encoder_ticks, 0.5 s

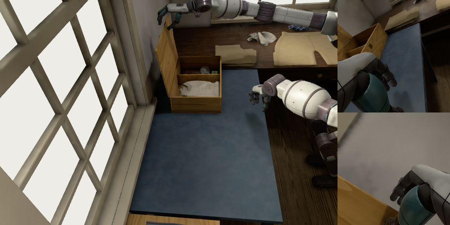R joints 131 19 -70 51 38 -48 41, 1149 -126 445, 60 0 -80, 80 1 60, 41, tips 21 27 153, 29 88 155, 6 89 155. L joints 146 71 -115 125 100 -45 -13, 606 215 109, 0 0 -100, -47 88 0, 50, tips 21 -23 153, 30 -94 154, 5 -93 154. Torso joints 312. Base. Camera 829 1408 1156, 18 -72 -67, -98 -14 -11
3536,2264,1253,2633,2480,1502,2513,41,21,27,153,29,88,155,6,89,155,3707,2852,737,3470,3188,1532,1904,50,21,-23,153,30,-94,154,5,-93,154,312,0,0,2048

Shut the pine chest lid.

3524,2272,1253,2649,2466,1503,2527,41,22,27,153,30,88,155,6,89,155,3707,2852,737,3470,3188,1532,1904,50,21,-22,153,30,-94,154,6,-93,154,312,0,0,2048
